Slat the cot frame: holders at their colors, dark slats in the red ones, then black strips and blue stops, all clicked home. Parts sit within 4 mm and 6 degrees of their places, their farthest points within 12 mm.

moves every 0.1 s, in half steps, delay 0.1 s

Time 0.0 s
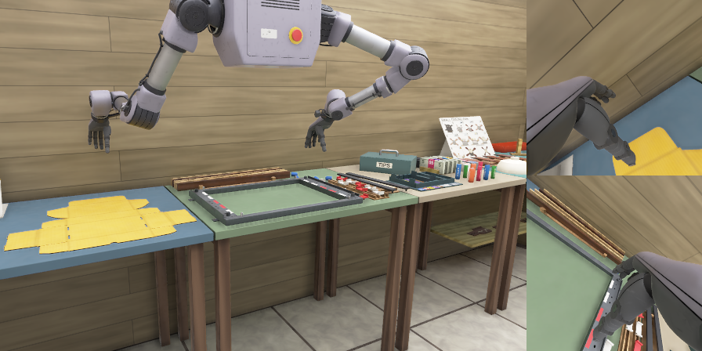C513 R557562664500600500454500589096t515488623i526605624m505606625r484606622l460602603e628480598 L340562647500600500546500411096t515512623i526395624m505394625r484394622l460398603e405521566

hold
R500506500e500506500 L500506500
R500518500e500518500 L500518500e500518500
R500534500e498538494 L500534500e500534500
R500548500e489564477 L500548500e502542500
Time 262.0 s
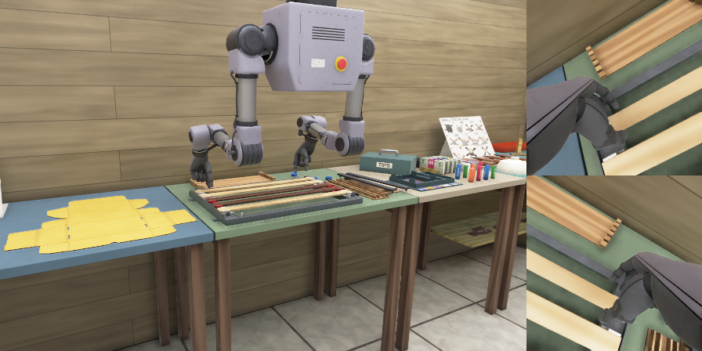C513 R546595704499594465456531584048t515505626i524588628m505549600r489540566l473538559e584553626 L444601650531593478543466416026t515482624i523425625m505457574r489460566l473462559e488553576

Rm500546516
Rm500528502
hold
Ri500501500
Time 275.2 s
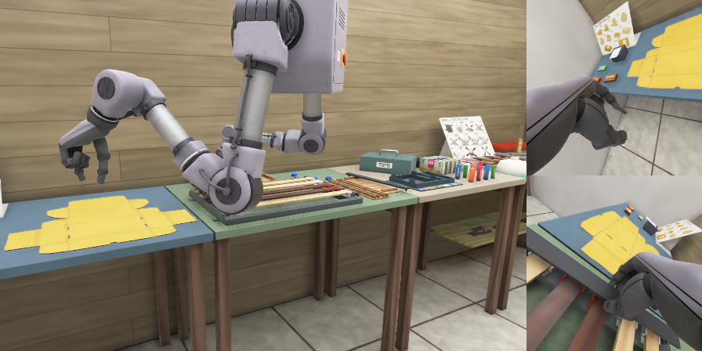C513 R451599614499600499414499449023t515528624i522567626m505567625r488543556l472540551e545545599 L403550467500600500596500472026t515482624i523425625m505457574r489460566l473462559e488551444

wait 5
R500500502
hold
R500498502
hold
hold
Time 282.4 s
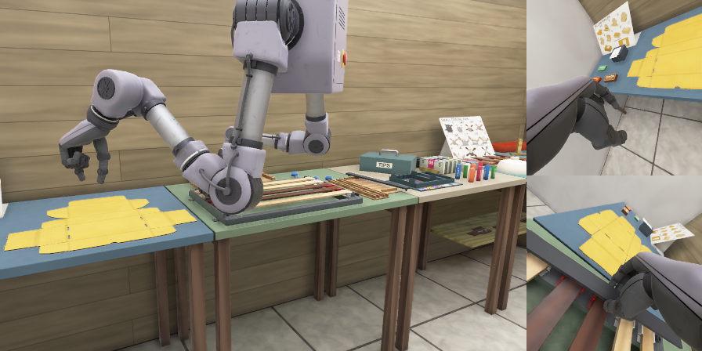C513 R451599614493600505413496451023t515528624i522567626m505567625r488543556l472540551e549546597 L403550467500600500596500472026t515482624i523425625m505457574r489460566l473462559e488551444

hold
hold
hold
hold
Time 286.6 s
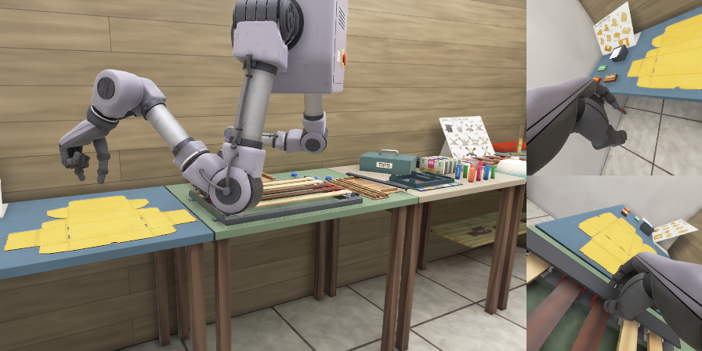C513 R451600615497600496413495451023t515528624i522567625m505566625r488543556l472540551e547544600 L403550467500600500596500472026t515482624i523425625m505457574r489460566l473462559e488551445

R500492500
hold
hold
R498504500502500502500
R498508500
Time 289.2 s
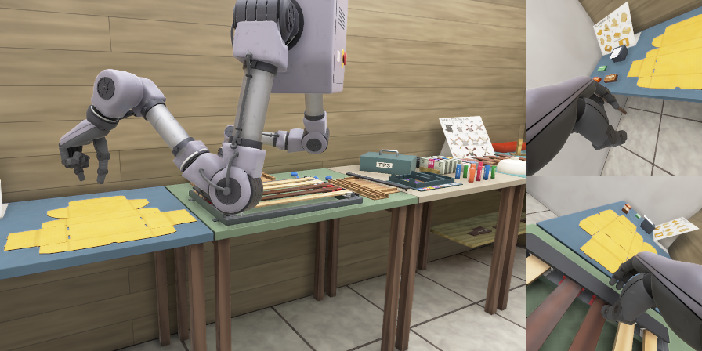C513 R453598616500600500412500452038t515520624i523573626m505574625r489540563l473539556e548544600 L403550467500600500596500472026t515482624i523425625m505457574r489460566l473462559e488551444

R514514501l500499502
R508520500
R506522498502498498500
R510530499
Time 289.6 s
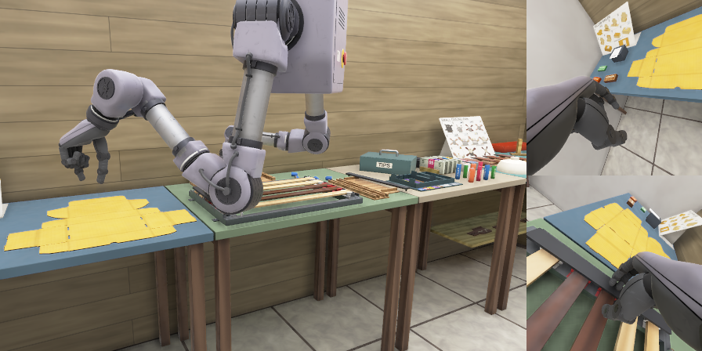C513 R456600616505600503412505452036t515521624i523572625m505573625r489540566l473537559e548544599 L403550467500600500596500472026t515482624i523425625m505457574r489460566l473462559e488551444

R512536499
R516540499i500503501
R518542499i500505502
Rm500505502
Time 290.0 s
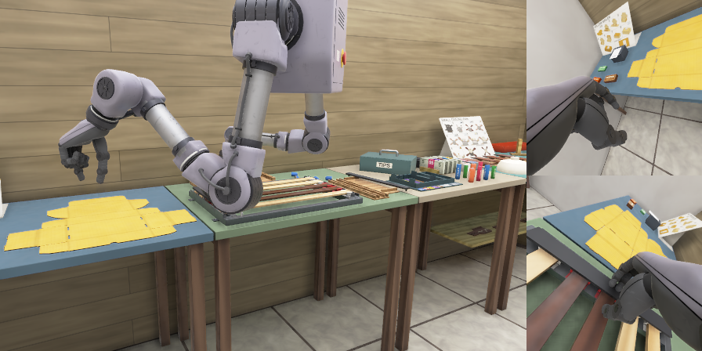C513 R455601616503600503413503451033t515521624i522569623m505569624r489540566l473537559e548545599 L403550468500600501596501472026t515482624i523425625m505457574r489460566l473462559e488551444

Ri501507503
Ri501508503m500507503
Ri501509504m500508503
R518538501i501510504
R518530501i501511504m500509503
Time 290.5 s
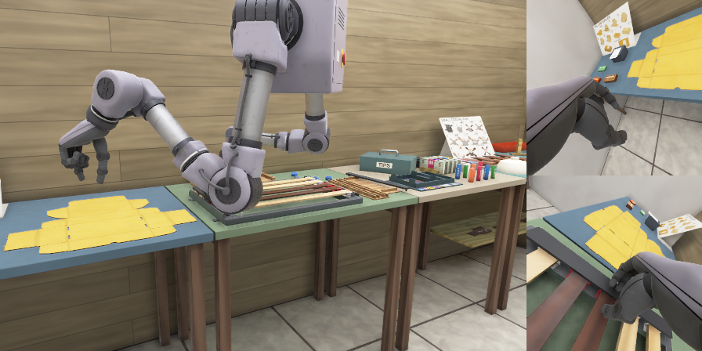C513 R455601616502600502413503451033t515521624i522569623m505569624r489540566l473537559e549545599 L403550468500600501596501472026t515482624i523425625m505457574r489460566l473462559e488551445

R516518503m500509503
R512494505i501511503m500508503
R507468512502498494500
R514452537502486498500i500504500m500501500
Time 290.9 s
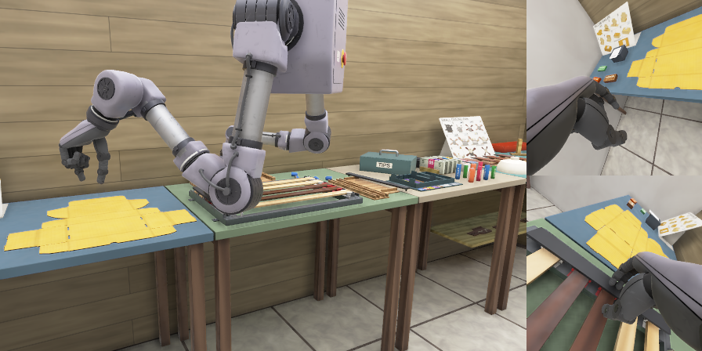C513 R456600617504600502413504451038t515521624i523573626m505575626r489540566l473537559e549544600 L403550468500600500596500472026t515482624i523425625m505457574r489460566l473462559e488551445

R531450566500472500500i500495498m500495498
R544470578498466502500i499493498m500494498
R544488578498466502500i499494499
R535494562498474502500
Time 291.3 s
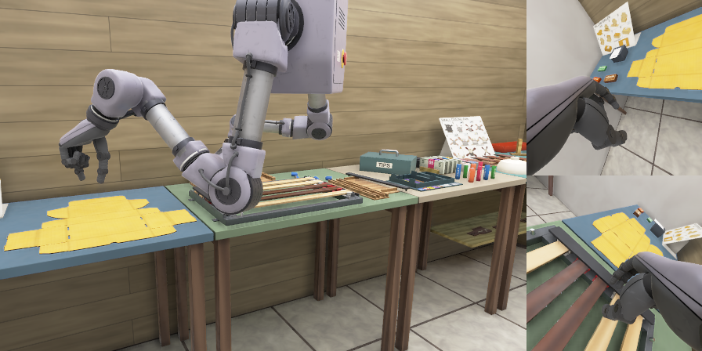C513 R462591628504600503422505438039t515521624i523575626m505575626r489540566l473537559e553532617 L403550468500600501596500472026t515482624i523425625m505457574r489460566l473462559e488551444

R524494543498482502500
R513496523498490500500
hold
hold
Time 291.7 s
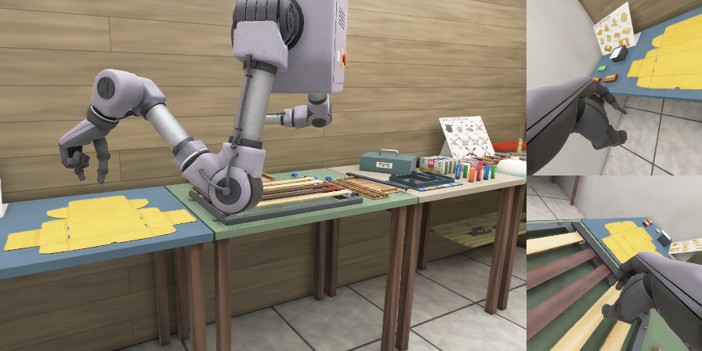C513 R468590638502600503432503427037t515521624i523573626m505573625r489540566l473537559e554524626 L403550467500600500596500472026t515482624i523425625m505457574r489460566l473462559e488551444

hold
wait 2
R500502498
hold
hold
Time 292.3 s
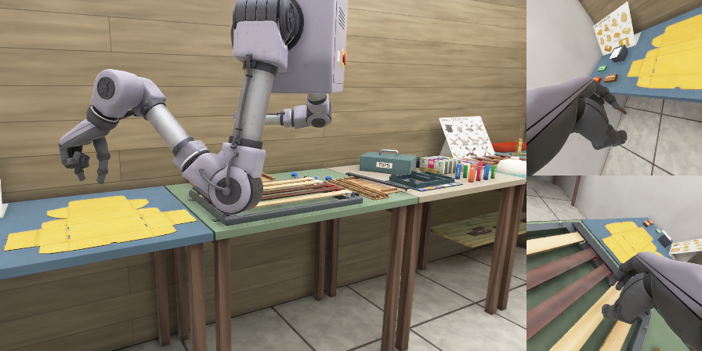C513 R468590638503600502432503427037t515521624i523573626m505573625r489540566l473537559e553524626 L403550467500600500596500472026t515482624i523425625m505457574r489460566l473462559e488551444

hold
B499497498
B496491492
B492482482
B487471473
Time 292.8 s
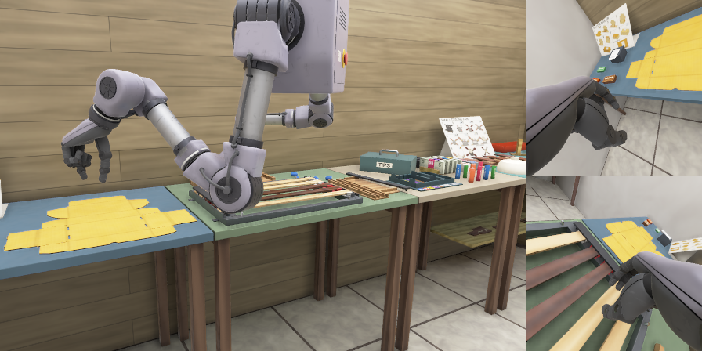C513 R471590640502600502431503428037t515521624i523573626m505573625r489540566l473537559e555524627 L404550471500600500595500470026t515482624i523425625m505457574r489460566l473462559e488551446

B482462465
B477454457
B474449451
B472444447
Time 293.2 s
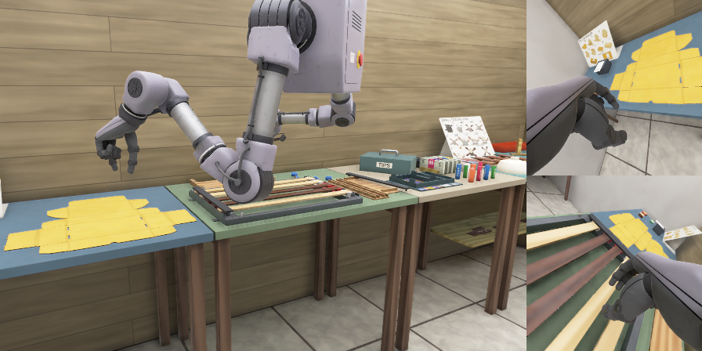C513 R499590659503600502423503436037t515521624i523573626m505573625r489540566l473537559e578524635 L413550498500600500592500460026t515482624i523425625m505457574r489460566l473462559e494551462

B471441444
B469439441
B468438440
B469439442
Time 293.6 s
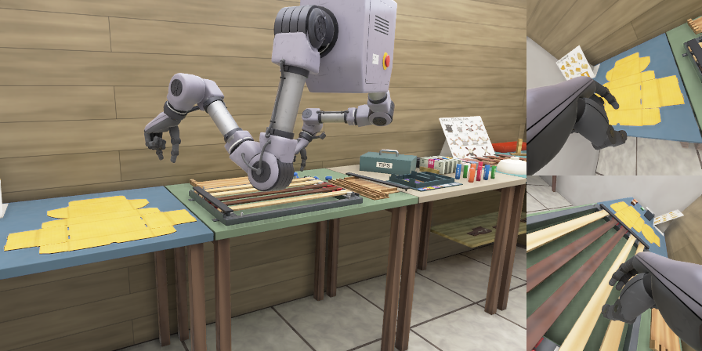C513 R545590682503600502414503450037t515521624i523573626m505573625r489540566l473537559e618524645 L433550537500600500584500445026t515482624i523425625m505457574r489460566l473462559e506551488

B472444447
B473447449
B477453455
B481462463
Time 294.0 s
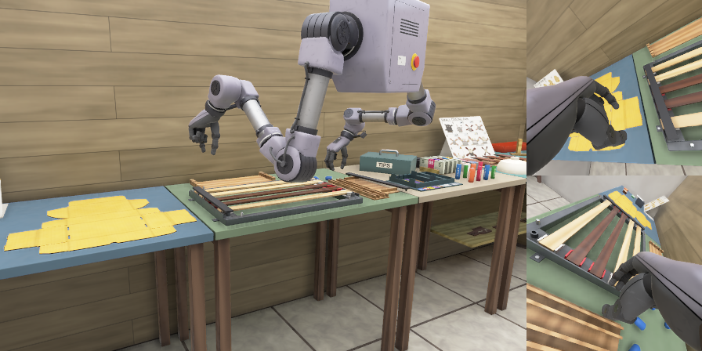C513 R591590696503600501407503464037t515521624i523573626m505573625r489540566l473537559e658524647 L459550570500600500574500433026t515482624i523425625m505457574r489460566l473462559e523551511

B486470471
B490479480
B495489490
hold
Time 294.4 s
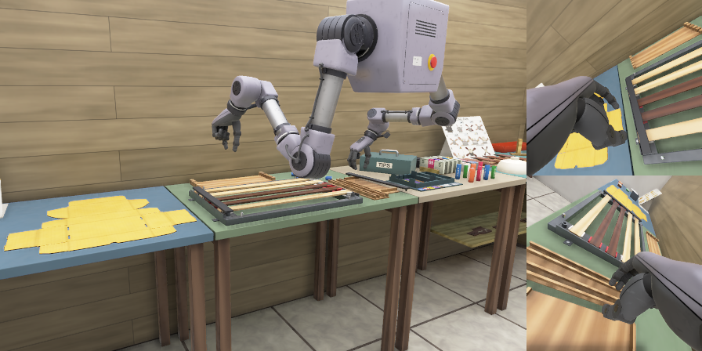C513 R614590700503600501404503471037t515521624i523573626m505573625r489540566l473537559e681524646 L473550585500600500569500427026t515482624i523425625m505457574r489460566l473462559e534551522

hold
hold
R502500500
hold
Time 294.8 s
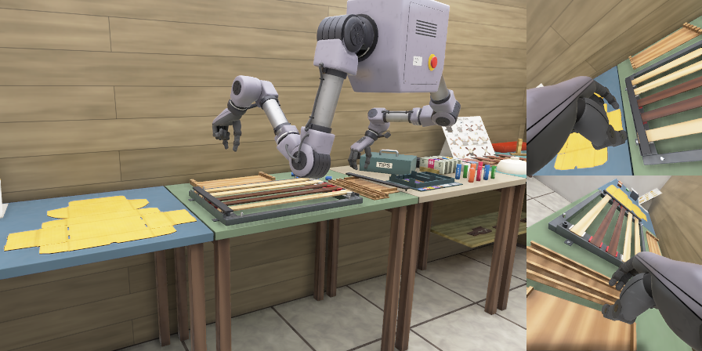C513 R614590699503600501404503471037t515521624i523573626m505573625r489540566l473537559e682524646 L472550585500600500568500427026t515482624i523425625m505457574r489460566l473462559e534551522

hold
R514502507500494500500
R531504518500488502500
R552504531500478502500
R570506540500470502500
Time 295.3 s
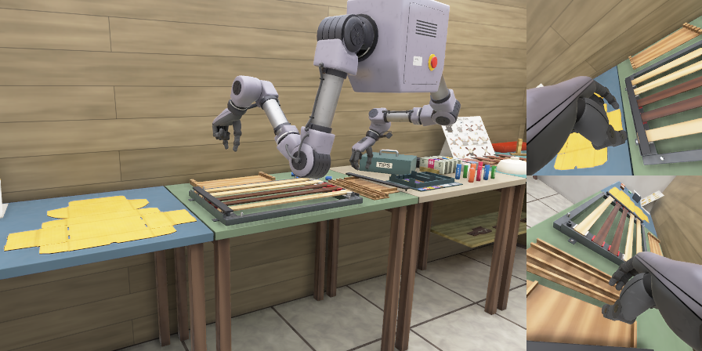C513 R617591701503600501406503467037t515521624i523573626m505573625r489540566l473537559e682523647 L472550585500600500568500427026t515482624i523425625m505457574r489460566l473462559e534551522

R576520542498468502500
R574534540498470502500
R549538525500480502500
R527534513500488500500
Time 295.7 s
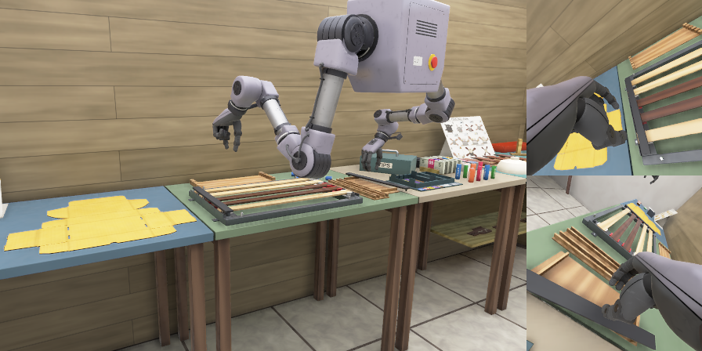C513 R632594709501600500415501448037t515521624i523573626m505573625r489540566l473537559e677522653 L472550585500600501568500427026t515482624i523425625m505457574r489460566l473462559e534551522

R512522505
R502508502500498500500
hold
hold
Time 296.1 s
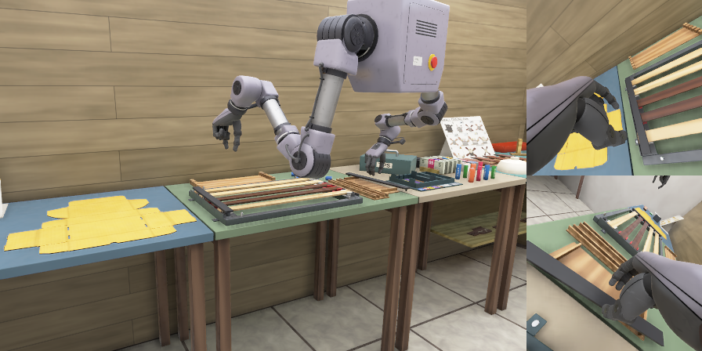C513 R636599711500600500418500443037t515521624i523573626m505573625r489540566l473537559e672524655 L472550585500600500568500427026t515482624i523425625m505457574r489460566l473462559e534551522

hold
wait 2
R498500498
hold
R500500500
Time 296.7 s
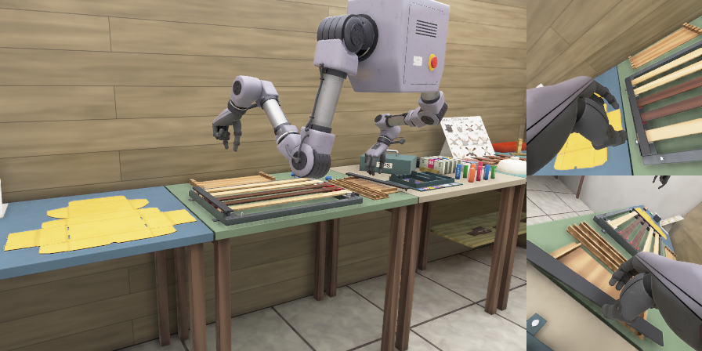C513 R636599711500600500418500443037t515521624i523573626m505573625r489540566l473537559e673524655 L472550585500600500568500427026t515482624i523425625m505457574r489460566l473462559e534551522

hold
hold
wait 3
R500508500
R500520500
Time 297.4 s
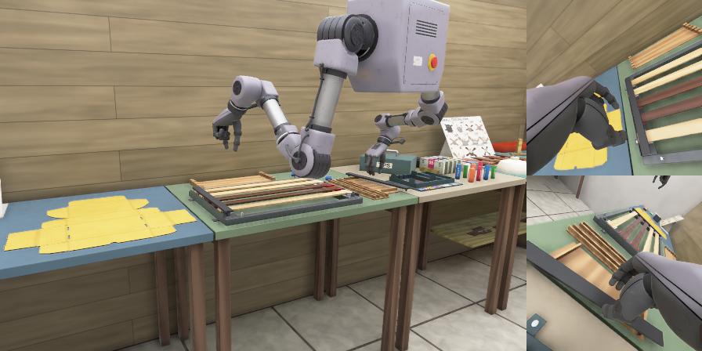C513 R636599711500600500418500443037t515521624i523573626m505573625r489540566l473537559e672524655 L472550585500600500568500427026t515482624i523425625m505457574r489460566l473462559e534551522

R498532498
R500540498
R500532498
R500520498
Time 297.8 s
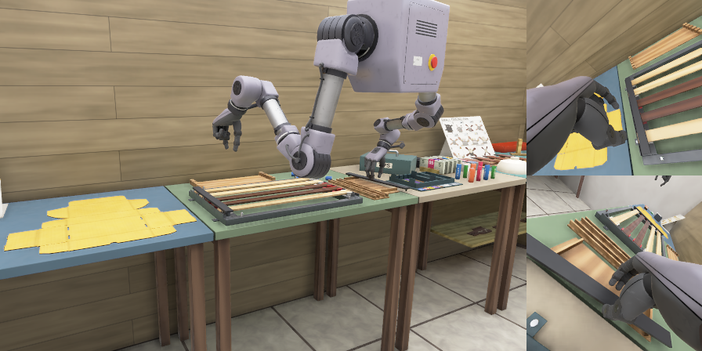C513 R636605711500600500418500443037t515521624i523573626m505573625r489540566l473537559e668527655 L472550585500600500568500427026t515482624i523425625m505457574r489460566l473462559e534551522

R500508500500500498500
hold
hold
hold
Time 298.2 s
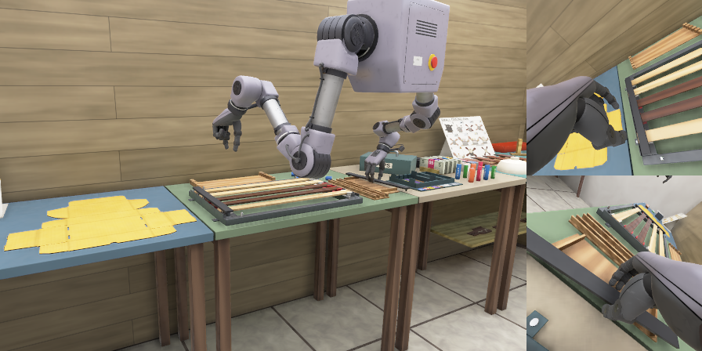C513 R636608711500600500418500443037t515521624i523573626m505573625r489540566l473537559e665528655 L472550585500600500568500427026t515482624i523425625m505457574r489460566l473462559e534551522

Ri500497500m500498500
Rt500503501i499494500m500495500
Rt500504500i499494500m500495500
Rt500505500i499493500m500495500
Rt500506500i500498500m500495500
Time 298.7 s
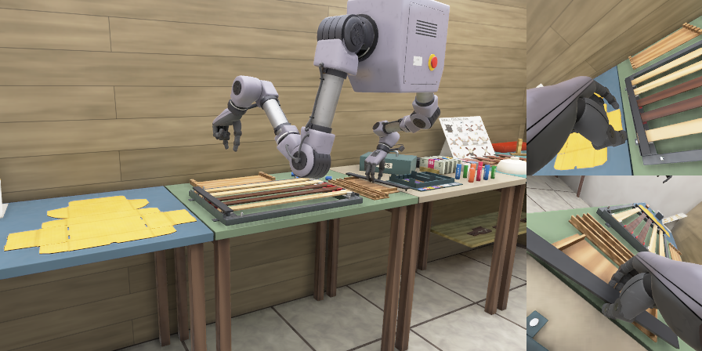C513 R636608711500600500418500443030t515523625i522568626m505569626r489540566l473537559e665528655 L472550585500600500568500427026t515482624i523425625m505457574r489460566l473462559e534551522

Rt499500500i500499499m500495500
Rt500508498i499493498m500496498
Rt502525492i499484495m500489495r500501498l500501498
Rt505540483i498478492m500483491r500500497l500500497
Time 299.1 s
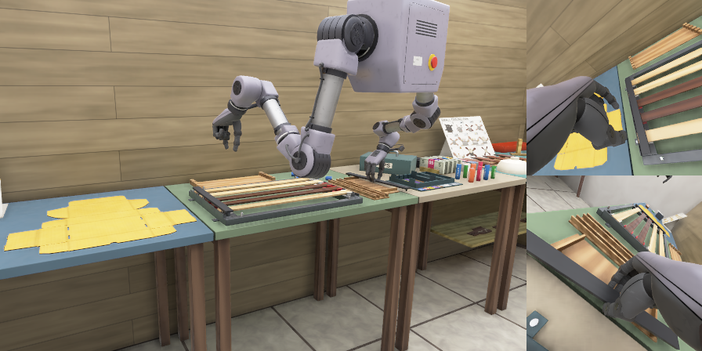C513 R636608711500600500418500443026t515524625i522565625m505565625r489540566l473537559e666528655 L472550585500600500568500427026t515482624i523425625m505457574r489460566l473462559e534551522

Rt506544479i498476491m500480490r500500497
Rr500500497l500500498
Rr500500497l500500498
Rt506542480i498475490r500500497l500500498
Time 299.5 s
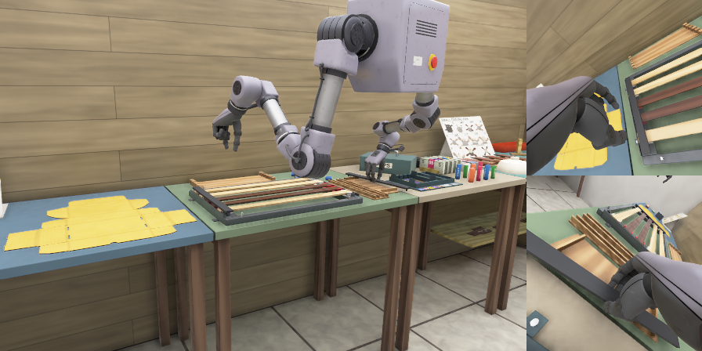C513 R636608711500600500418500443023t514526624i522565626m505565625r489540562l473538556e665528655 L472550585500600500568500427026t515482624i523425625m505457574r489460566l473462559e534551522

Rr500500497l500500498
hold
Rr500501497l500501498
R500490500
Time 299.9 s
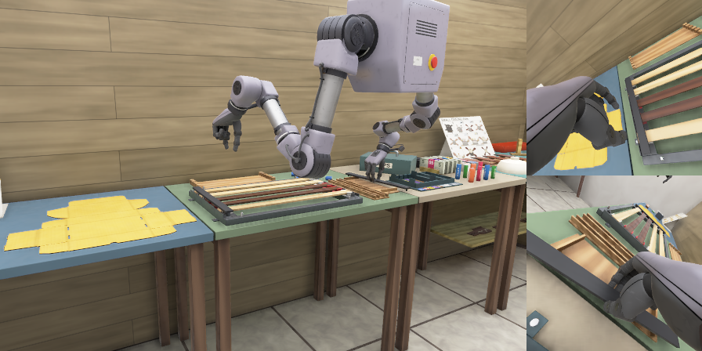C513 R636608711500600500418500443023t514526624i522565626m505565625r489540558l473538553e665528655 L472550585500600500568500427026t515482624i523425625m505457574r489460566l473462559e534551522

R498478500
R488460495r500501499l500501499
R471446486
R447448471500502500500
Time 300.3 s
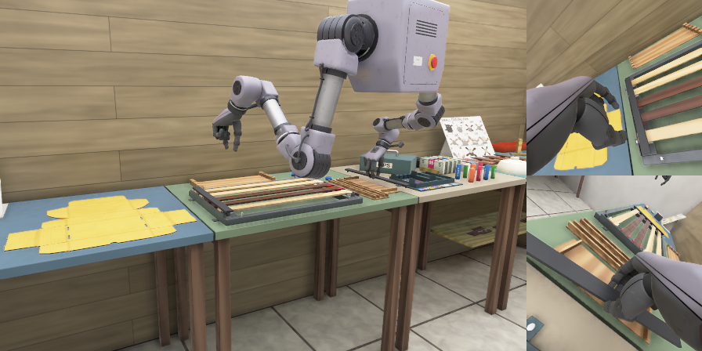C513 R634602710501600500418501443023t514526624i522565626m505565625r488542556l473539552e669526654 L472550585500600501568500427026t515482624i523425625m505457574r489460566l473462559e534551522

R426458460500504502500
R414476455498506502500
R410486455498506502500
R408494453500506500500
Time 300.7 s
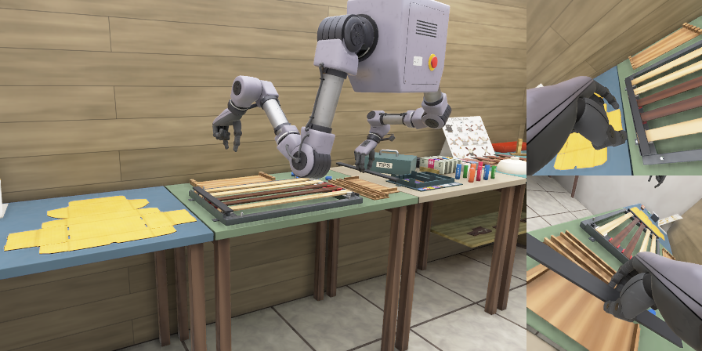C513 R618594702500600500416500446023t514526624i522565626m505565625r488542556l472539552e674527650 L472550585500600500568500427026t515482624i523425625m505457574r489460566l473462559e534551522

R410498453500506500500
R410500453
R408500453500504502500
R410502455500506502500
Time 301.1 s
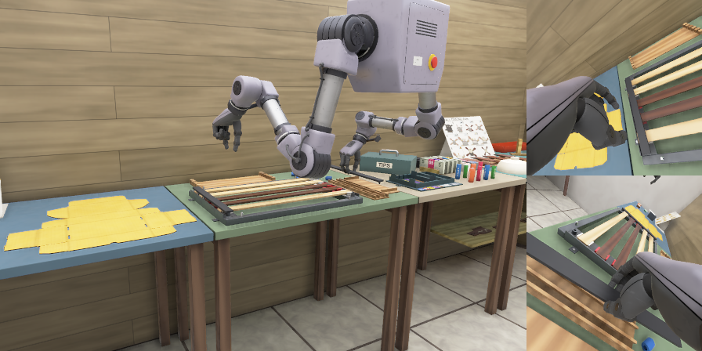C513 R599594692501600500414500448023t514526624i522565626m505565625r488542556l472539552e665537643 L472550585500600500568500427026t515482624i523425625m505457574r489460566l473462559e534551522

R408504453500506500500
R410510453500504500500t507542479r500501500l500501499
R418514458500504500500
R436514467500504500500
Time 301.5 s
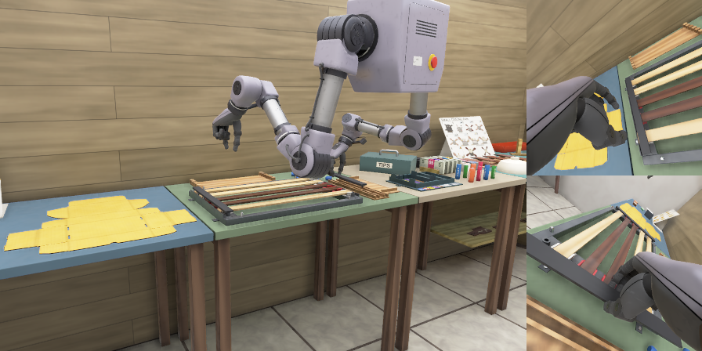C513 R580596682500600500412500452023t514527624i522565626m505565625r488543556l472540551e649546633 L472550585500600500568500427026t515482624i523425625m505457574r489460566l473462559e534551522

R455512478
R479506489
hold
hold
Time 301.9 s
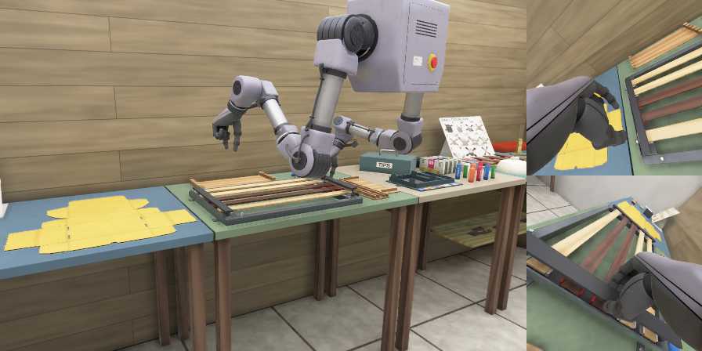C513 R572598678500600500412500453023t515527624i522565626m505565625r488543556l472540551e638550627 L472550585500600500568500427026t515482624i523425625m505457574r489460566l473462559e534551522

R500500500
hold
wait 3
R500504500498500500500
R502510502496500500500
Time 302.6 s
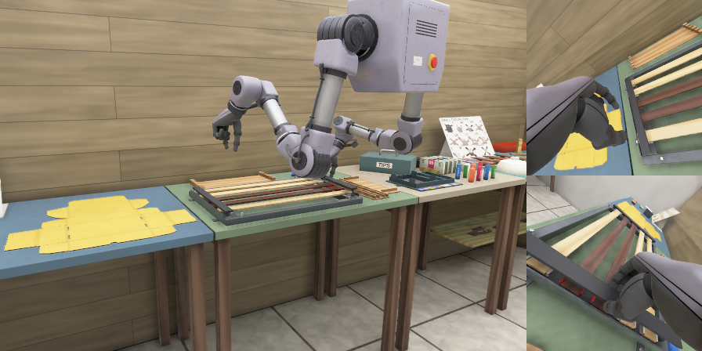C513 R572598677500600500412500453023t515527624i522565626m505565625r488543556l472540551e638550627 L472550585500600500568500427026t515482624i523425625m505457574r489460566l473462559e534551522

R502514502496500500500
R502518502
R500518500498500500500
R500516500
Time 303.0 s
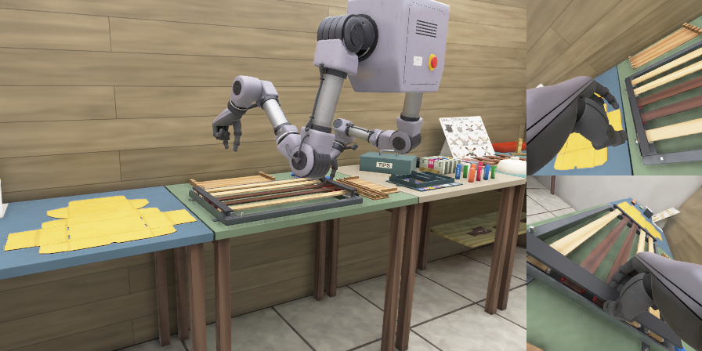C513 R572601678500600497412499453023t515527624i522565626m505565625r488543556l472540551e638549628 L472550585500600500568500427026t515482624i523425625m505457574r489460566l473462559e534551522

R500510500
R500508500
hold
hold
R500504500t505533487i498481493m500485493
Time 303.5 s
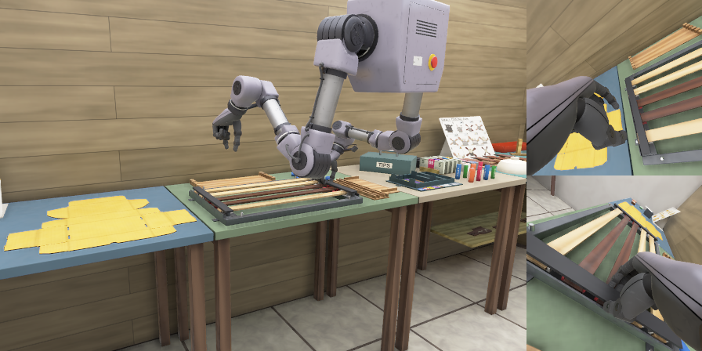C513 R572603678500600497412498453023t515526624i522565626m505565625r488543556l472540551e637549628 L472550585500600501568500427026t515482624i523425625m505457574r489460566l473462559e534551522

R500502500t502512497i499493498m500495498
Rt500499500i500501500m500501500
hold
Ri500501500m500501500
R502500500t500500499i500501500m500501500
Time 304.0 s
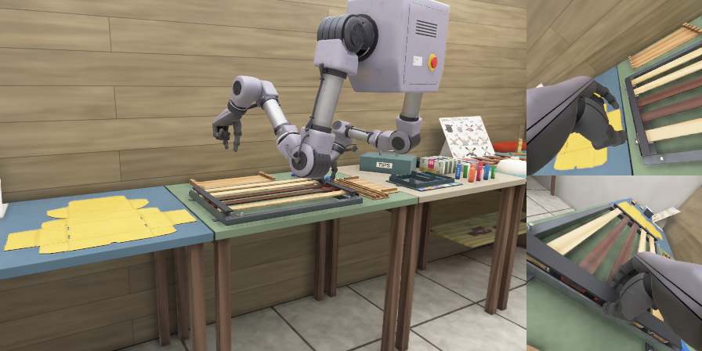C513 R572603678500600497412499453027t515524624i522566626m505566625r488543556l472540551e637549628 L472550585500600500568500427026t515482624i523425625m505457574r489460566l473462559e534551522

R502490500t500498499i500503500m500503500
R502480500t500495500i501507500m500507500r500499503l500499502
R506478504502500498500t500496501r500499505l500499504
R512484505504500496500t500499501i500504500m500503500r500499505l500499504
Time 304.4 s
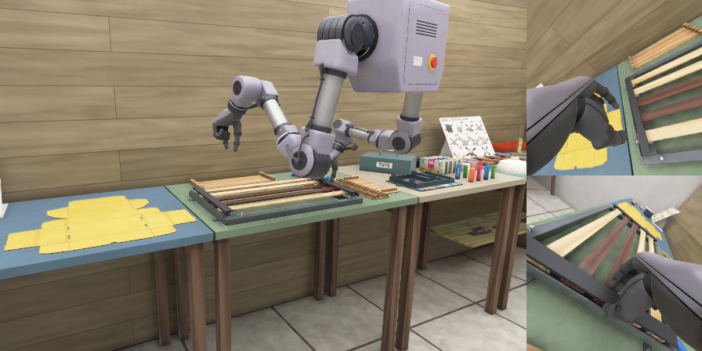C513 R572601678500600497412499453033t515522624i522570626m505570625r488543557l472540551e638549628 L472550585500600500568500427026t515482624i523425625m505457574r489460566l473462559e534551522

R520492509506500494500i500501500r500499505l500499505
R525500511508500492500i500499500r500499505l500499504
R522508507506500492500r500499504l500499504
R514514503504500496500
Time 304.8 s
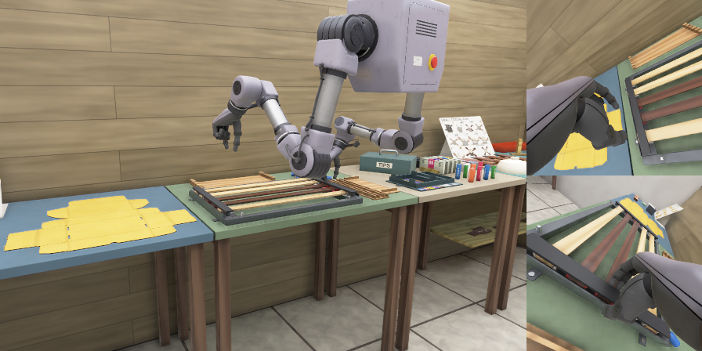C513 R576599680504600501412504453038t515520625i523573626m505573625r489541564l473538557e640549628 L472550585500600501568500427026t515482624i523425625m505457574r489460566l473462559e534551522

R508518498
R506522496
R508530496
R510536495
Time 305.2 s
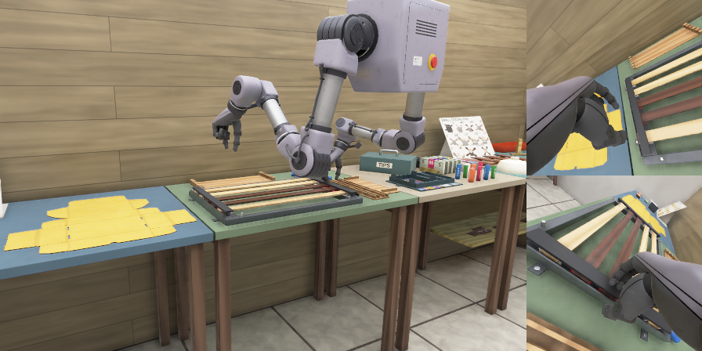C513 R578600680504600503412505453037t515521625i523572625m505573625r489540566l473538559e641549627 L472550585500600501568501427026t515482624i523425625m505457574r489460566l473462559e534551522

R512538495m500501501
R514542495i500502502
Ri500503502
Ri500505503m500504503
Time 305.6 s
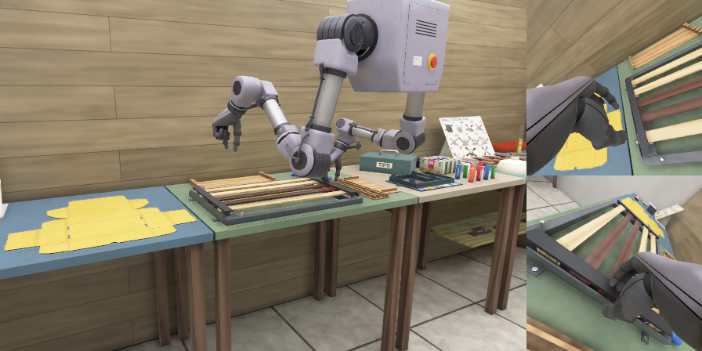C513 R577601680502600502412503453034t515521625i523570623m505570624r489540566l473538559e642549627 L472550585500600501568501427026t515482624i523425625m505457574r489460566l473462559e534551522

hold
Ri500506503m500505503
R516538497505502490500t500502500i500505503m500502502
R514530497t500503499i500503501m500502501
R512516499t501510498i500499501m500497500r500500499l500500499
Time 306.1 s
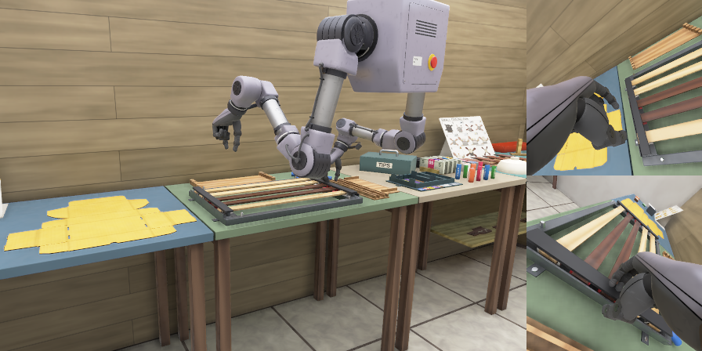C513 R577601680502600501412503453034t515521625i523570624m505570624r489540566l473538559e642549627 L472550585500600501568501427026t515482624i523425625m505457574r489460566l473462559e534551522

R510492503504502492500t501516497i500495500m500493499r500500497l500500497
R510464505508504492500t502520495i499491499m500490498
R512450507518512495500t499493501i500501500m500503501r500500502l500500502
R520456507526518497500
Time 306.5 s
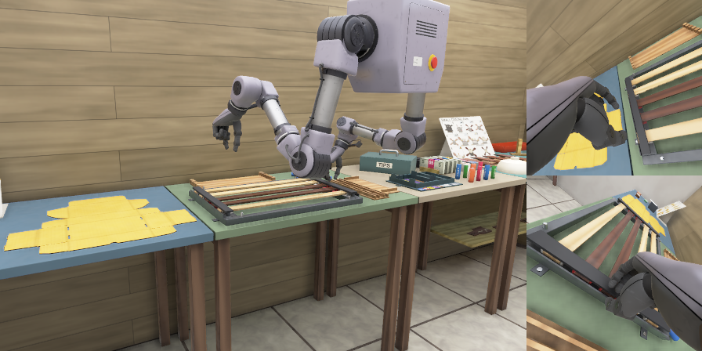C513 R579597680506600504411507454013t516537622i522566624m505564624r489540563l473538557e643549627 L473550585500600500568500427026t515482624i523425625m505457574r489460566l473462559e534551522

R526476503530520498500t499485503l500500502
R526492505532520498500
R524498505532522500500
R526498505530520500500
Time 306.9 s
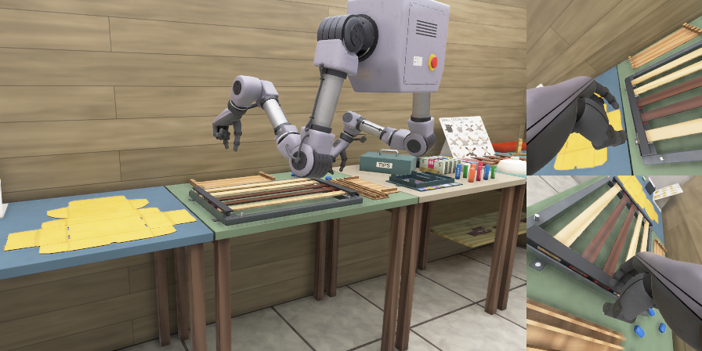C513 R583591682509597523406516470032t515523624i523570625m505571625r489540566l473538559e649550619 L472550585500600501568500427026t515482624i523425625m505457574r489460566l473462559e534551522

R522496503524516499500
R512496503516510499500
R506498502508506498500
R502500500
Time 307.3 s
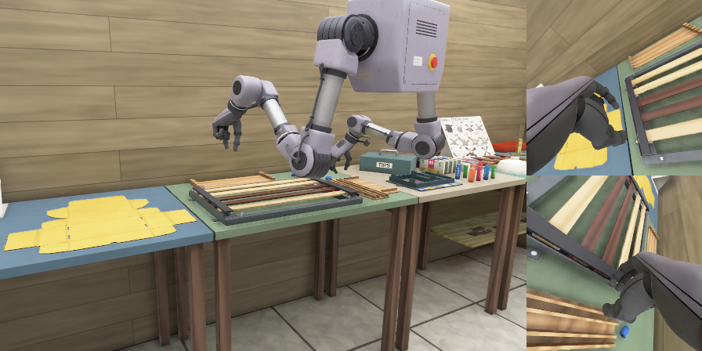C513 R588590684513592538403520484033t515523624i523570625m505571625r489541566l473538559e652551609 L472550585500600500568500427026t515482624i523425625m505457574r489460566l473462559e534551522

hold
hold
B503499503
B513496510
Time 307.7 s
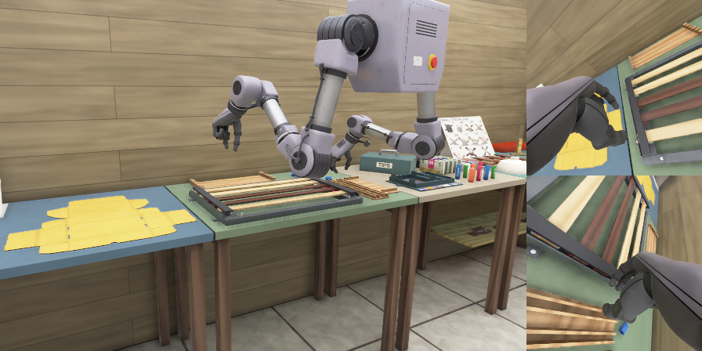C513 R588590684514591539403521486033t515523624i523570625m505571625r489541566l473538559e652551608 L472550585500600500568500427026t515482624i523425625m505457574r489460566l473462559e534551522

B526490520
B539485530
B550481539
B556479544
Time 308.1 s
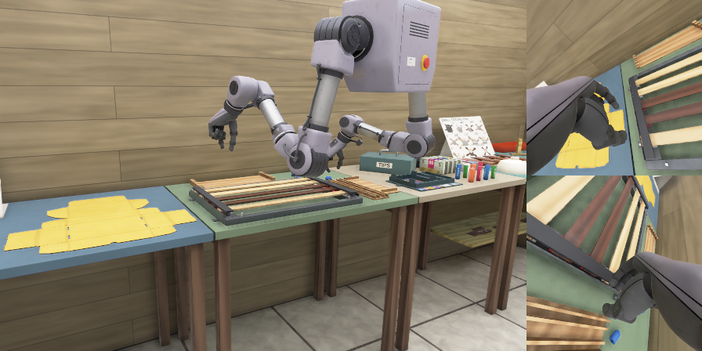C513 R578590692512591540404521481033t515523624i523570625m505571625r489541566l473538559e645551620 L467550587500600501572500431026t515482624i523425625m505457574r489460566l473462559e532551528

B557479544
B556480543
B552481540
B542484533
